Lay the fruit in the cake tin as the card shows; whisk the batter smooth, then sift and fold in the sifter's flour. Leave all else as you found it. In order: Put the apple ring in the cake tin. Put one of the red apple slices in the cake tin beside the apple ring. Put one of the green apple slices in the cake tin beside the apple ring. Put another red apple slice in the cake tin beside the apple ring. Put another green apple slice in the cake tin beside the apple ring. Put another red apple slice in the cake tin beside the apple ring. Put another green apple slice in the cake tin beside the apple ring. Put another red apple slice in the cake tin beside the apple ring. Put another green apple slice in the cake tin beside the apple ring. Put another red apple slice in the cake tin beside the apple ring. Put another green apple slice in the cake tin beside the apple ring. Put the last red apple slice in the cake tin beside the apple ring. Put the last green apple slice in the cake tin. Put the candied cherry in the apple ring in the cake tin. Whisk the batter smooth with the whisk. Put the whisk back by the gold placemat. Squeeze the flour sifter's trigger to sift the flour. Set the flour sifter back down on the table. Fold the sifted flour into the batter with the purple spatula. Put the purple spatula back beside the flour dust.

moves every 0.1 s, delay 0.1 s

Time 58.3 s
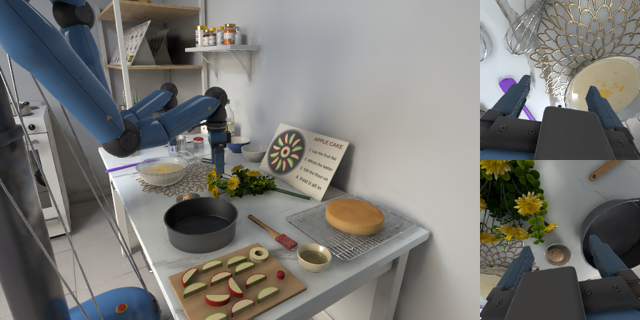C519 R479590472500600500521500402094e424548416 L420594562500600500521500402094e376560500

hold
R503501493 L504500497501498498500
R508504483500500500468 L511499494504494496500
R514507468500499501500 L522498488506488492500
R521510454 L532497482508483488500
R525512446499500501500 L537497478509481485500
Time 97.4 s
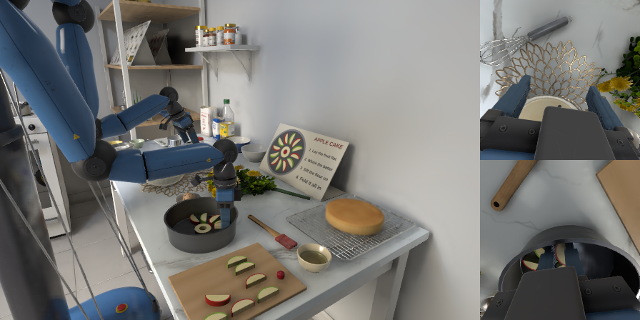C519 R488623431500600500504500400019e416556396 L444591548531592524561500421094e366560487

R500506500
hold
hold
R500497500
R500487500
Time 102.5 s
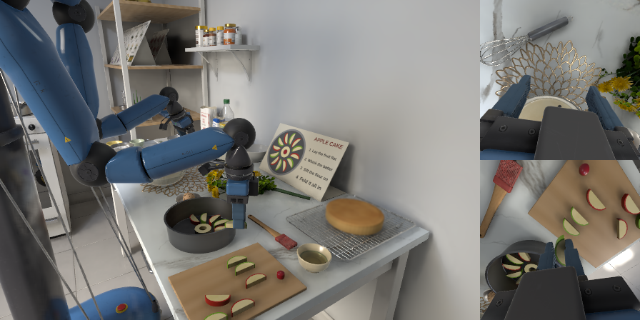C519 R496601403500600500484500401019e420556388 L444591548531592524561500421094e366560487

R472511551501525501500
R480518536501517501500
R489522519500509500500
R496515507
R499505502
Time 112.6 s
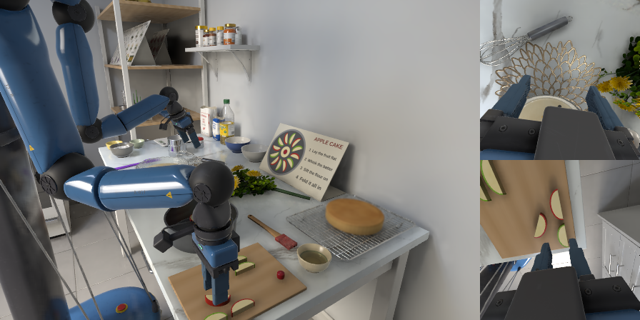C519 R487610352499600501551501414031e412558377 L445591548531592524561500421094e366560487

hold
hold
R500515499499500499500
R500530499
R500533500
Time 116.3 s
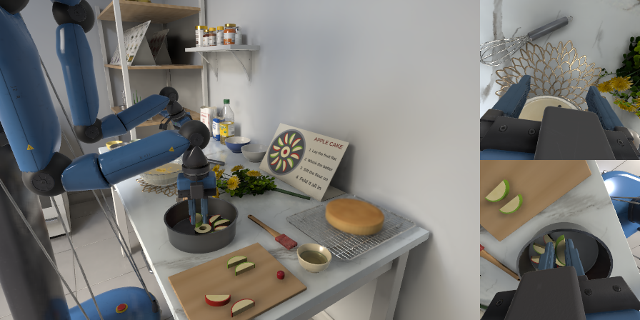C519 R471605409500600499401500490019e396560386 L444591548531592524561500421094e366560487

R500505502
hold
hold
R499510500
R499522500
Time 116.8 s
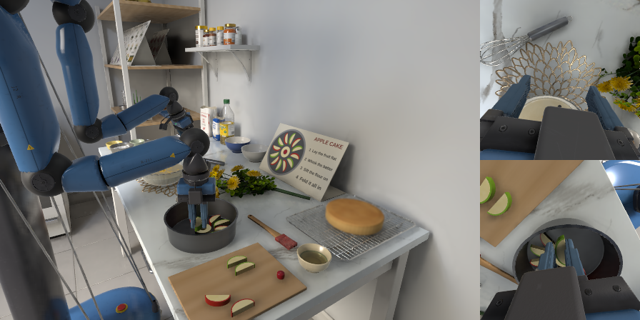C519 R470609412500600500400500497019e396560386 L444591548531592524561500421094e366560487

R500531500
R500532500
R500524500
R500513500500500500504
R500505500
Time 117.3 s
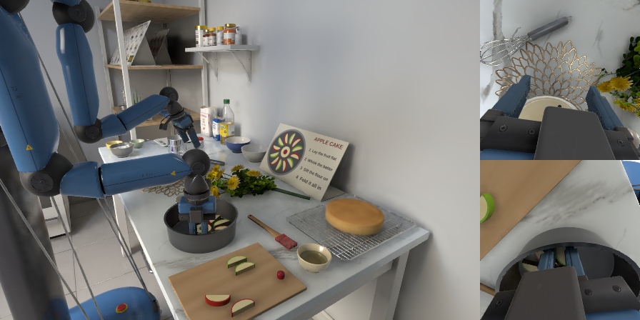C519 R470624412500600500400500497019e395560385 L444591548531592524561500421094e366560487

hold
hold
R500497500
R500485500
R500471500500498500500
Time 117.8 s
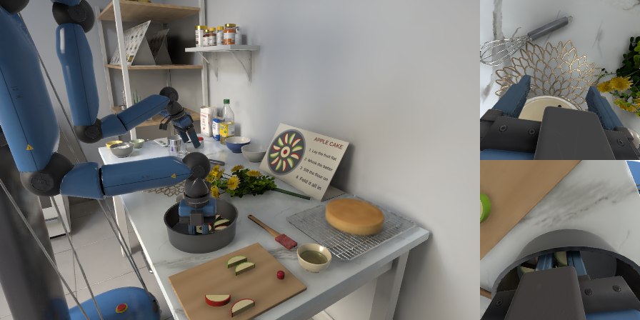C519 R470625412500600500400500497023e395560386 L444591548531592524561500421094e366560487

R502455496500488500500
R505447490500478500509
R513459479500469500500
R519477468500463500500
R522491464500461500500
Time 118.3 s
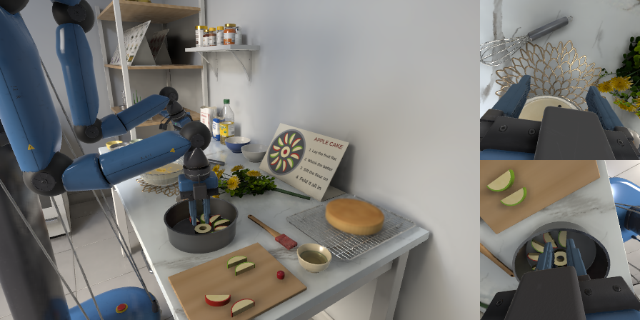C519 R473603407500600500406500467023e397560386 L444591548531592524561500421094e366560487

R521498464499461500500
R520499466499460500500
R519499467499460500500
R519500467499461500500
R520500466499461500500
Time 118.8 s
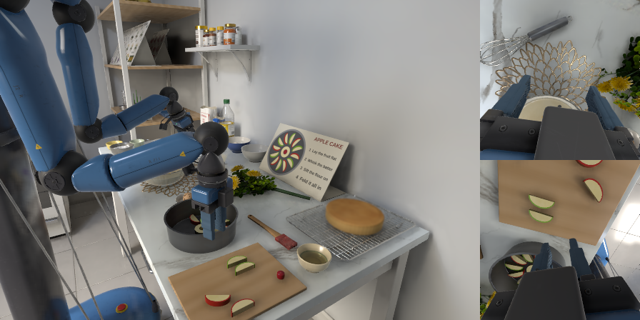C519 R484601388500600500453500412032e406559385 L444591548531592524561500421094e366560487

R521500465500460499500
R521500464500460499500
R523504461499461500500
R523510460499463500500
R517519471499472499500
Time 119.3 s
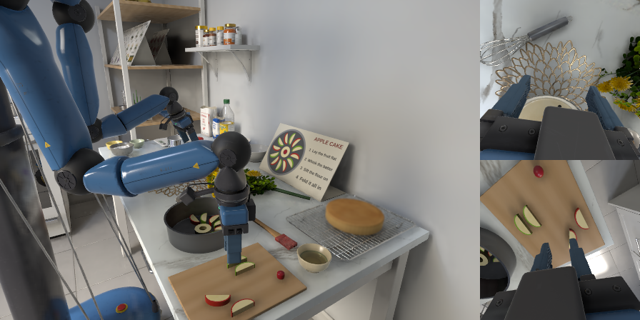C519 R496602368500600501525501403032e418556380 L444591548531592524561500421094e366560487

R508525485499483499500
R502518495
R500506500500498500500
hold
hold
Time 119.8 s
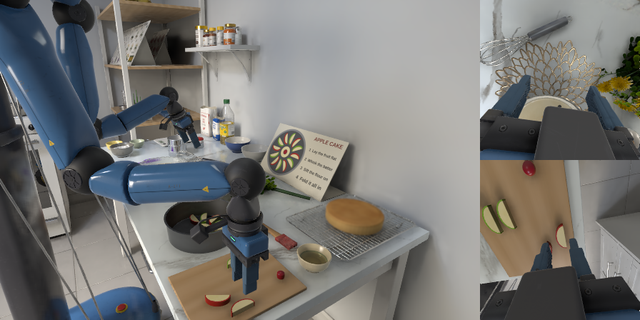C519 R501611360500600500552500415032e423555377 L444591548531592524561500421094e366560487

R500515500
R501531500
R501533501
R500525501499500499497
R500513500
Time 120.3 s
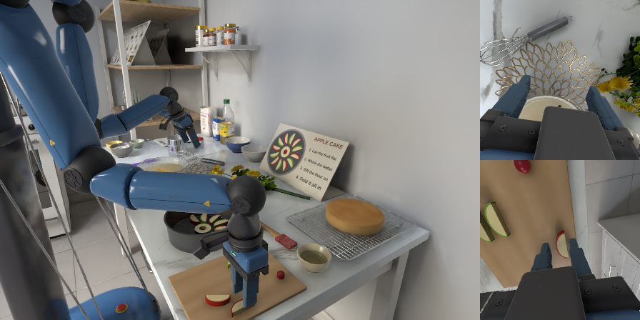C519 R501621360500600500552501415032e423554377 L444591548531592524561500421094e366560487

R499504500500500500500
hold
R500499500500501500497
hold
R500500500500500500497
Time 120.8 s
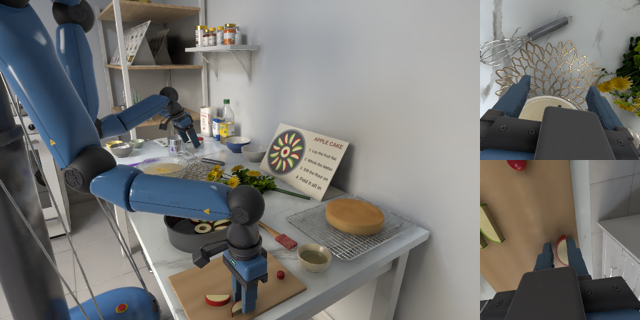C519 R501624360500600500552500414026e423555377 L444591548531592524561500421094e366560487

hold
R500500500500500500497
hold
R500499500500500500497
hold
R500498500
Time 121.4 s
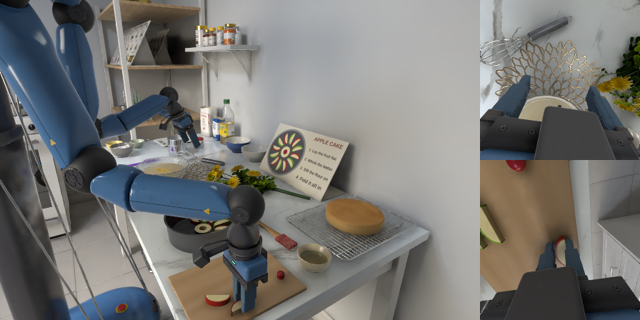C519 R501624360500600500552500414019e423554377 L444591548531592524561500421094e366560487

R500486500500500500497
R499472501500502500500
R494460507500511500500
R488454515500521500500
R483463522500530500500
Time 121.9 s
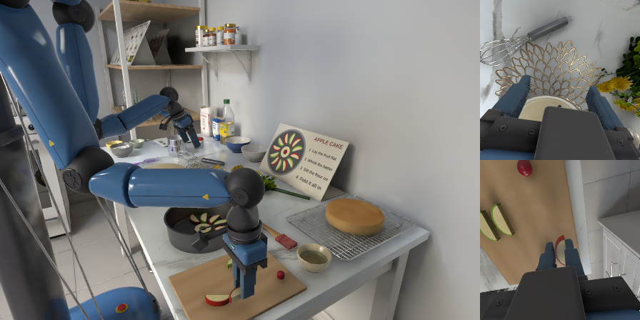C519 R500613361500600500546499411019e421555378 L445591548531592524561500421094e366560487

R480477526501536500500
R480488528501538501500
R480495527501538501500
R481499526501538500500
R481500525500538500500
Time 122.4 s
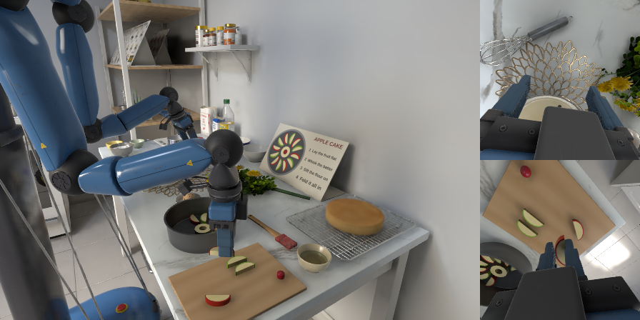C519 R490601375500600500482500402019e412558382 L444591548531592524561500421094e366560487

R481500525500538500500
R482500524501538500500
R482500524501538500500
R482500524501538500500
R482500524501538500500
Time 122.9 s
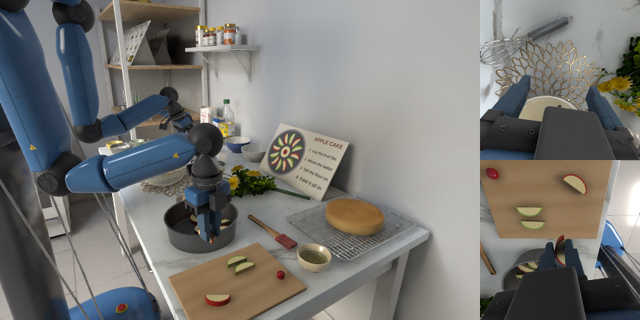C519 R480601389501600499422500438019e402560385 L444591548531592524561500421094e366560487

R481500525501538501500
R480500527501539501500
R479501528500539500500
R477505530500538500500
R477510531501536500500
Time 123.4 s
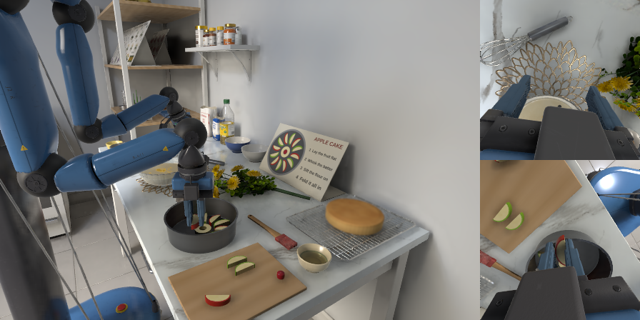C519 R469601403500600499400500506019e393560385 L444591548531592524561500421094e366560487

R482517524501527500500
R489521515501516500500
R495515507500508500500
hold
hold
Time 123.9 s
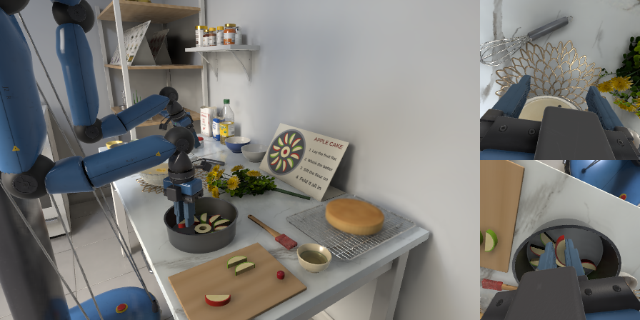C519 R461609414500600499412501547019e388560383 L444591548531592524561500421094e366560487

hold
hold
hold
R500511500
R500523500
R500531500
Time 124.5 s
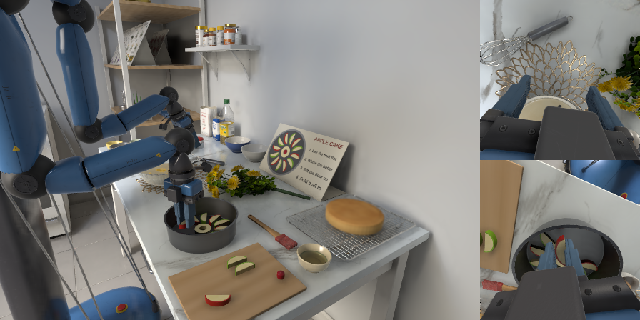C519 R461611414500600499412501547019e388560383 L444591548531592524561500421094e366560487

R500532500501500500500
R500524499
R500513499500500500504
R500505500
R500501501
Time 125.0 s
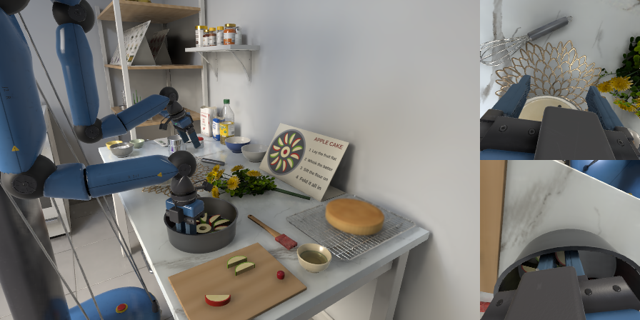C519 R461625414500600500412500547019e388560383 L444591548531592524561500421094e366560487

hold
hold
hold
R500498500
R500489500
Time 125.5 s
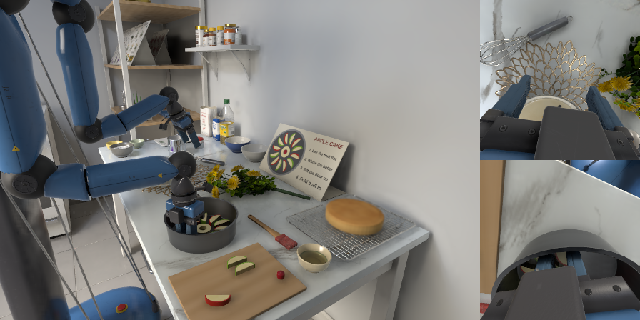C519 R461625414500600500412500547023e388560383 L444591548531592524561500421094e366560487

R500477499
R504463497500503500500
R510454493500507500506
R522458485500513500500
R534469477500519501500
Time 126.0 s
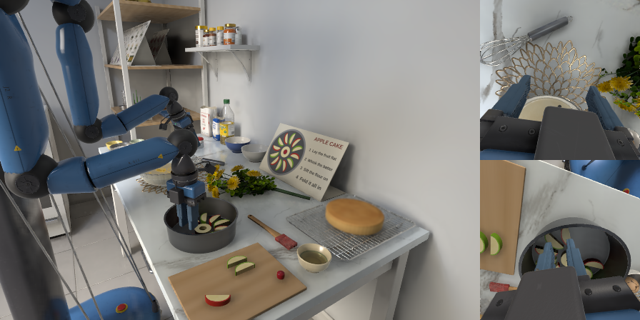C519 R464608412501600500415500553023e389560383 L444591548531592524561500421094e366560487

R543482473500523501500
R546495471500524500500
R545506470499522500500
R541514473499519500500
R527520482499512499500
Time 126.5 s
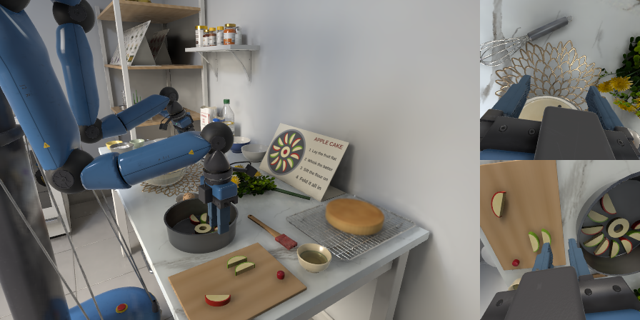C519 R488604396499600500444499583029e408559387 L445591548531592524561500421094e366560487

R512522492500506499500
R503514498
R500504500
hold
hold
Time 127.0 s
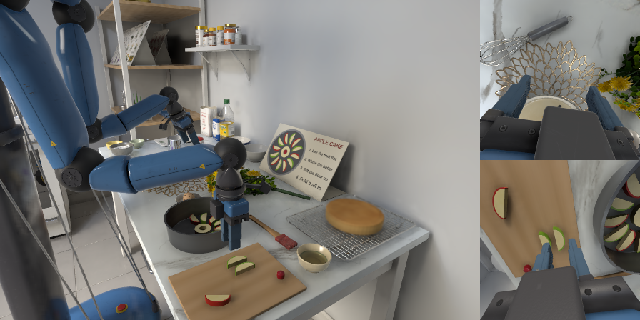C519 R493610393500600500451500587029e413558386 L444591548531592524561500421094e366560487

R493514496499499500500
R487527492
R489532493500499500500
R497528498
R505517503
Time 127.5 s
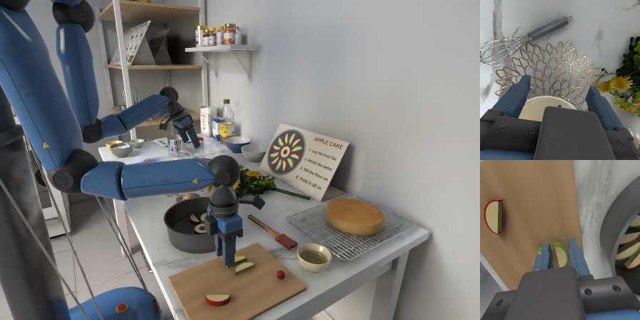C519 R489622391500600500450500587029e410559385 L444591548531592524561500421094e366560487

R511506506
R513500508
R513499508
R513499508
R511500507500500500497
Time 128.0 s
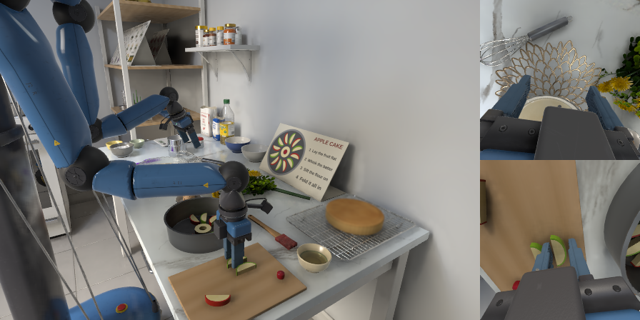C519 R495625394500600500450500587029e415557386 L445591548531592524561500421094e366560487

R507499504
hold
R500500500
R500500500500500500497
hold
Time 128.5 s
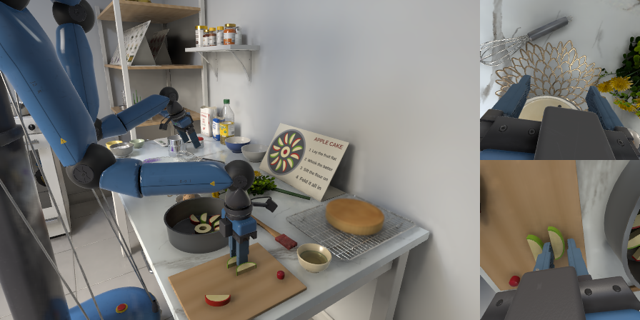C519 R497625396500600500450500587023e419556387 L444591548531592524561500421094e366560487

R500500500500500500497
hold
R500500500500500500497
hold
R500497500500500500497
R499486500
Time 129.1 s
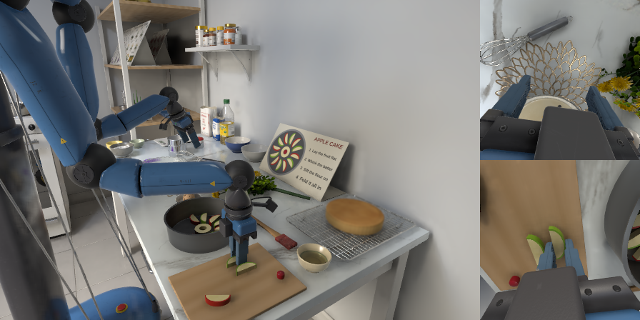C519 R498624396500600500450500587019e419556387 L444591548531592524561500421094e366560487

R498473500500498500500
R495464503500488500500
R490461506500477500500
R486468508500469500500
R484478509500464501500
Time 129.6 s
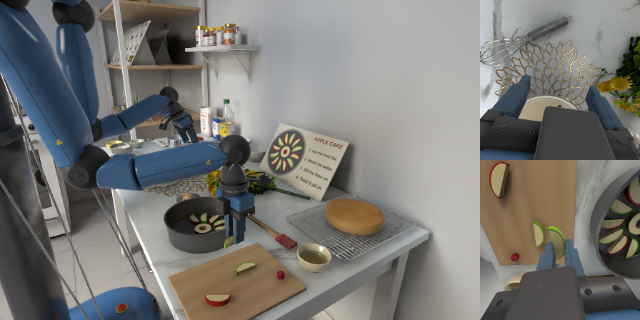C519 R495608397501600500431501573019e416557387 L444591548531592524561500421094e366560487

R483486509500462501500
R483490510500462500500
R482494510500462500500
R482496510500463501500
R483498509500463501500
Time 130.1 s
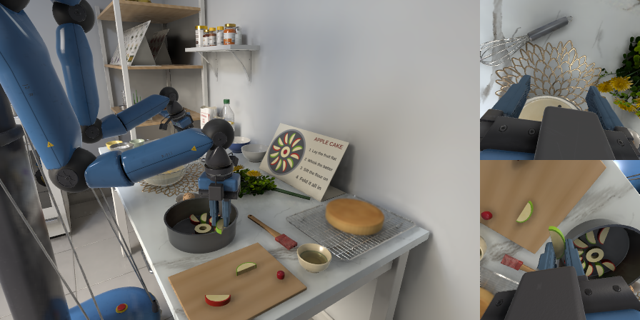C519 R485602403500600500400500509019e409559388 L444591548531592524561500421094e366560487

R484499509500462500500
R483500509500462500500
R484500509500463500500
R483500509500463500500
R484499509500462500500
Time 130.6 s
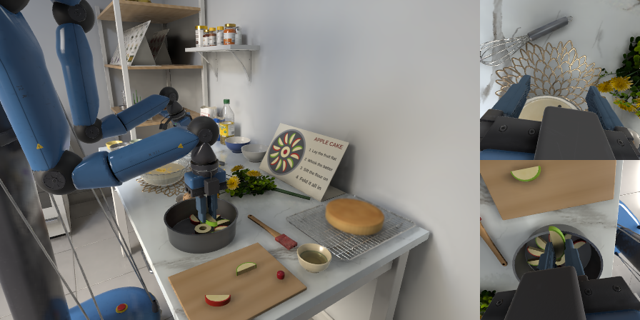C519 R476601408501600500419500442019e401560387 L444591548531592524561500421094e366560487

R483500510500462501500
R483500510500463501500
R482501510500463500500
R482501510500462500500
R481502510500462500500
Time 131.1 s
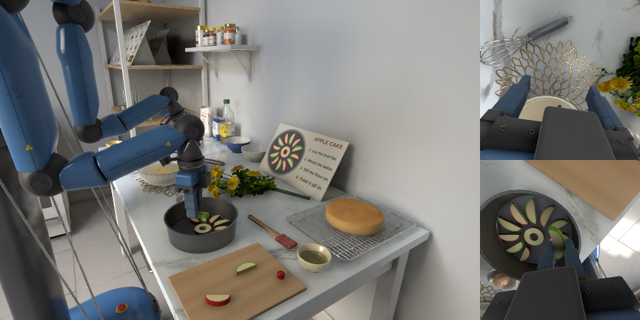C519 R467602413500600500477500403019e395560385 L444591548531592524561500421094e366560487

R481503511500463500500
R479506512500463501500
R478510512500464501500
R483516509500473500500
R490518505500484500500
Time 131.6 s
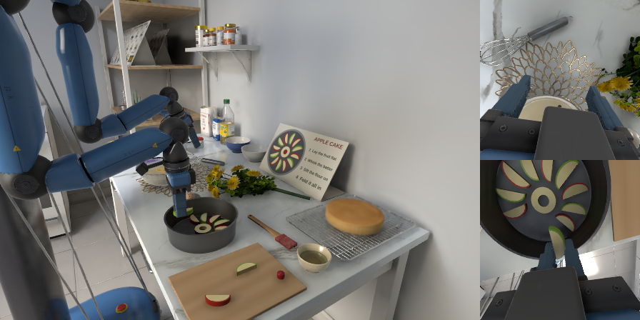C519 R456605419500600499544500410019e387560382 L444591548531592524561500421094e366560487

R496512502501493500500
R499504501501498500500
hold
hold
R500510500
R500522499
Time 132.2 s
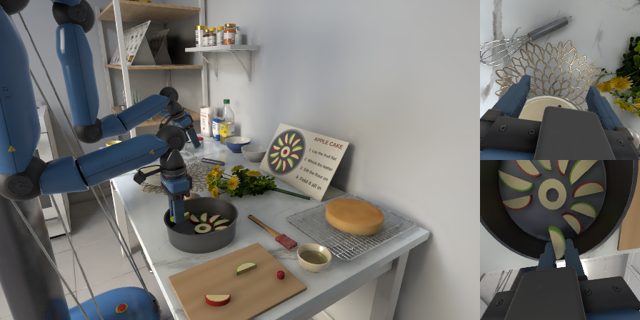C519 R454610420500600500553500415019e385560380 L444591548531592524561500421094e366560487

R499530498
R499532499
R500524500
R500513500500500500504
R500505500
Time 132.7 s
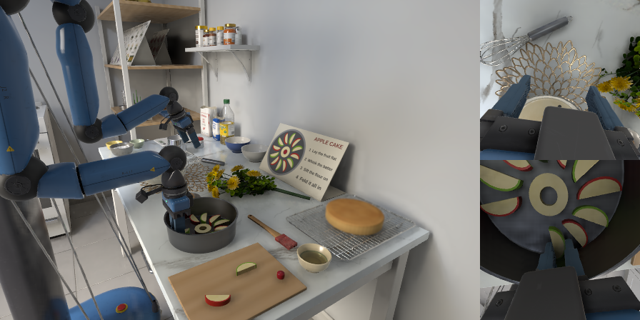C519 R454624420500600500553500415019e385560380 L444591548531592524561500421094e366560487

R500499500
R500488500
R500475499
R502461496500502500500
R505452491500504500509
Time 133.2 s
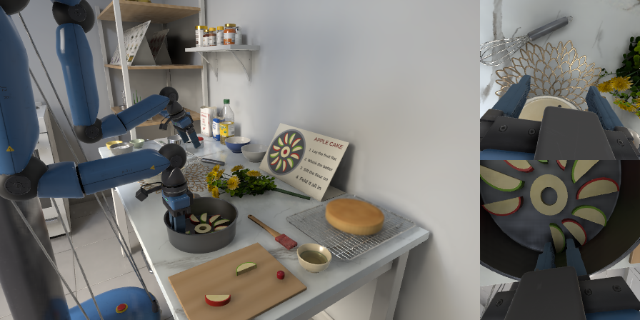C519 R454620420500600500553500415023e384560380 L444591548531592524561500421094e366560487

R512457477500508500500
R520469462499511500500
R526485452499513500500
R528495449500514500500
R528499447500514500500
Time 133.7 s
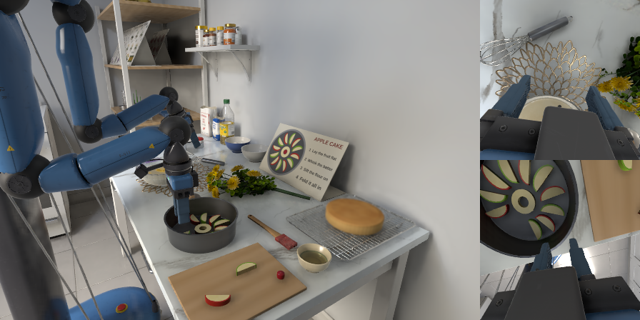C519 R462601405500600500539500408032e387560383 L444591548531592523561500421094e366560487

R529500447499515500500
R529501447499515500500
R528502447499514500500
R527507449499512500500
R525514453499510500500
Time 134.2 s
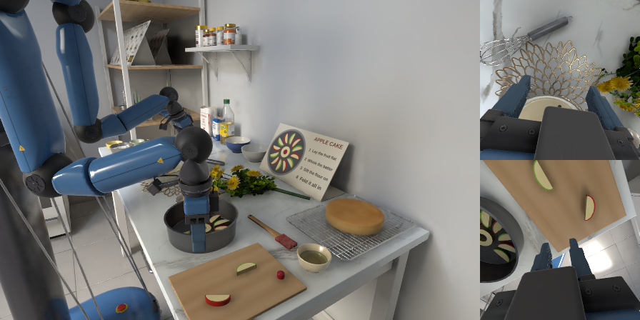C519 R477601377500600501513501401032e399560384 L444591548531592523561500421094e366560487

R517521468499507500500
R508523485499504500500
R502515495
hold
hold
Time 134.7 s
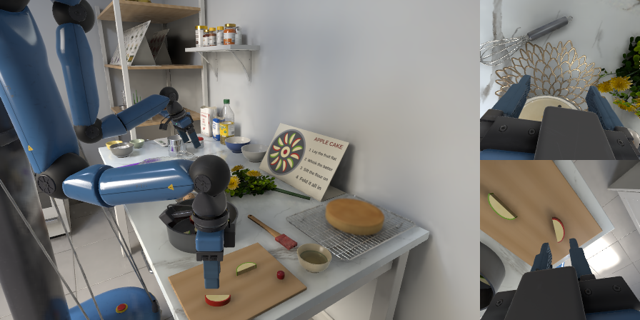C519 R484610362499600500502500400032e407559381 L445591548531592524561500421094e366560487

hold
R500516500
R499532499500500499500
R499533499
R499526500500500500497
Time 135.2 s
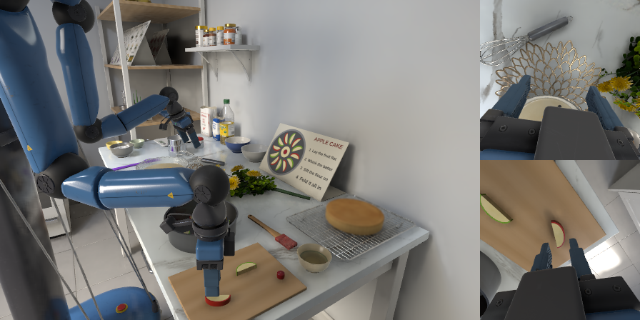C519 R484617362500600500502500400032e407559381 L444591548531592524561500421094e366560487

R499514501
R500504500
R500500500
R500500500500500500497
hold
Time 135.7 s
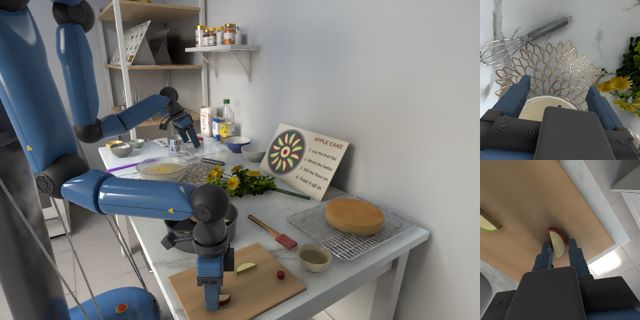C519 R484625362500600500502500400029e407559381 L444591548531592524561500421094e366560487

R500499500500500500497
hold
R500500500500500500497
hold
R500500500500500500497
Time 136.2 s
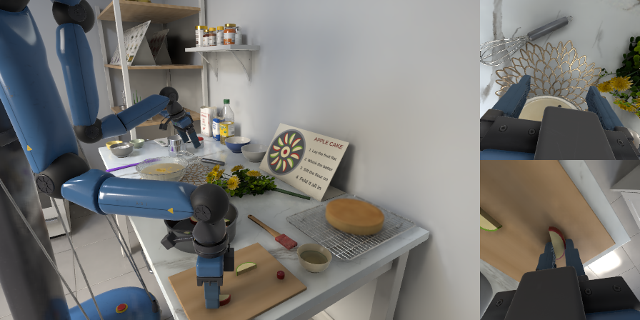C519 R484625362500600500502500400020e407559381 L444591548531592524561500421094e366560487

hold
R500497500
R500486500500500500497
R499473502
R495460509
R490452519
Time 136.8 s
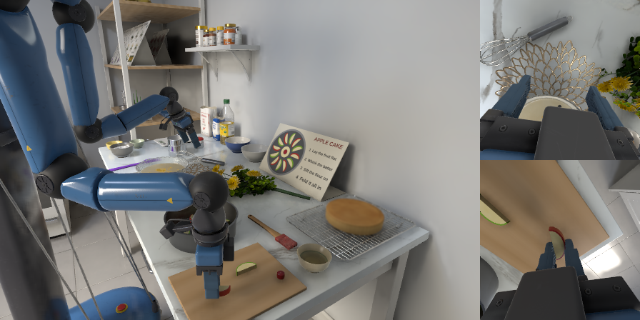C519 R484616363500600500502500400019e406559381 L445591548531592524561500421094e366560487

R483461533500500500500
R477475546
R473488553
R472497555
R471501556501499500500
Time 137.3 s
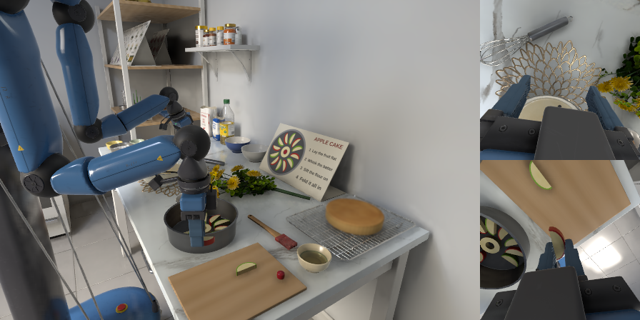C519 R473601385501600499502499400019e396560384 L444591548531592524561500421094e366560487

R472501556
R472501556
R472502557501499501500
R472506556
R474511552
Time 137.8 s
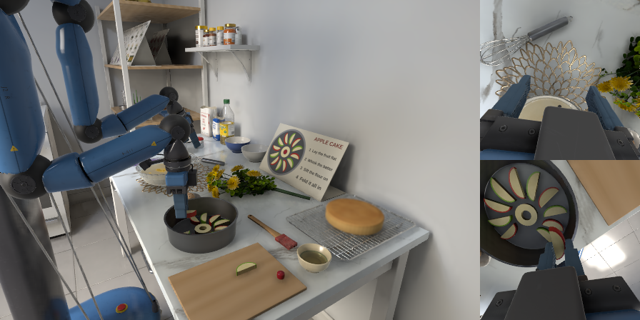C519 R458602416501600499504499400019e387560382 L444591548531592524561500421094e366560487

R481518536
R490522519
R496515508
R499505503
hold
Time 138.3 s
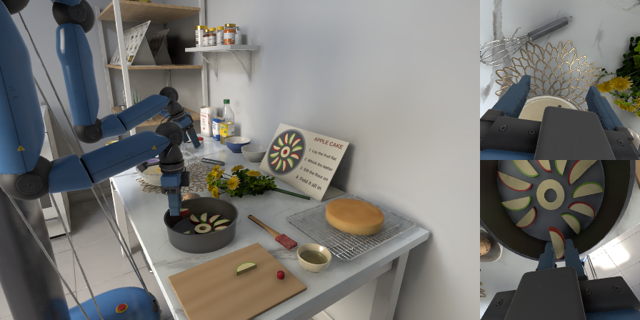C519 R451609429500600500504500400019e388560381 L444591548531592524561500421094e366560487

hold
R499511500
R499523500
R500530500
R500531500
